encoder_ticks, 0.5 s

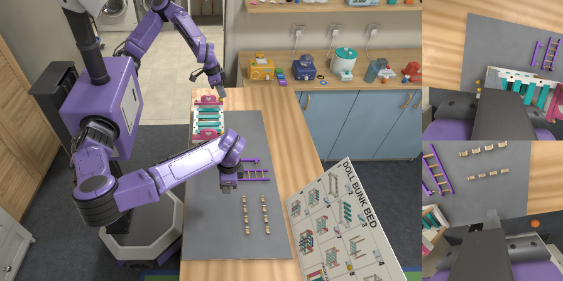R joints 137 62 47 106 -39 -102 67, 479 -320 190, 0 0 -100, 0 -100 0, 0. L joints 138 43 54 119 -56 -79 90, 485 151 214, 34 0 -94, 0 -100 0, 0. Torso joints 704. Base. Camera 434 -801 926, 0 69 -72, 100 -1 -1
3604,2753,2586,3257,1607,883,2814,0,3623,2540,2663,3406,1410,1148,3067,0,704,0,0,2048

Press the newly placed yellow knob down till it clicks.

3601,2749,2587,3253,1609,884,2812,0,3614,2539,2655,3408,1393,1162,3067,0,704,0,0,2048
